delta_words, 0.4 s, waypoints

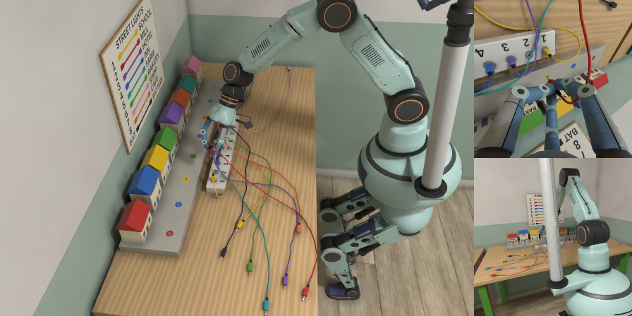R -102 884 977, -36 83 -43, -57 -56 -60, 2, tips 0 -4 143, 11 2 146, -11 3 146. Base. Camera 1790, -1 69 72, 100 2 0

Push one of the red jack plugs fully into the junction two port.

R right 1 down 4 near 4 cw 20 open 5t500511493i477491485m523490485
